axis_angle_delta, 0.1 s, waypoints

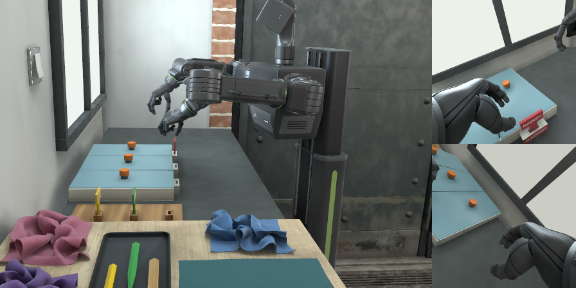R 410 -399 152, 0 1 -100, 99 10 0, 39, tips 13 13 104, 20 65 105, 6 66 105, -9 34 55, -18 33 50. L 407 -160 120, 0 -40 -92, -98 20 -9, 28, tips 12 -19 104, 20 -60 105, 5 -60 106, -8 -34 56, -18 -33 50. Base. Camera 695 1467 501, -26 -93 -25, -96 26 3

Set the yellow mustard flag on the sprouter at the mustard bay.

right position: 0.0 0.0 0.0; rotation: -0.48 0.19 0.86 0.5; gripper: 3.9; thumb: 0.0 0.0 0.0; index: 0.0 -0.1 0.0; ring: 0.0 0.0 0.0; little: 0.0 0.0 0.0
left position: 3.0 5.0 0.2; rotation: 0.96 -0.17 0.20 3.0; gripper: 2.7; thumb: 0.0 0.0 0.0; index: -0.1 0.0 0.0; middle: 0.0 0.0 0.0; ring: 0.0 0.0 0.0; little: 0.0 0.0 -0.1
base: 0.0 0.0 0.0
